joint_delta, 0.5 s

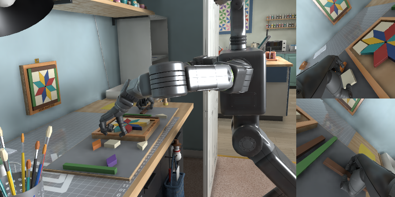R joints 86 60 -96 111 50 -60 63, 509 -256 890, 0 0 -100, 100 1 0, 6, tips 18 32 106, 18 62 108, 6 44 67, -10 40 60, -21 40 54. L joints 105 59 -114 115 56 -54 63, 495 243 920, 0 1 -100, -99 11 0, 36, tips 15 -12 111, 15 -82 113, 6 -44 74, -10 -40 66, -22 -39 59. Torso joints 280. Base. Camera 56 1191 1302, 28 -93 -22, -96 -28 -4

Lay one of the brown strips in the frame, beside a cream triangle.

R511502506504514489492494t501509496i502490494m500500496r500501497l500501497 L500500500500500500500501t500500500i500500500m500500500r500500500l500500500 B500500500
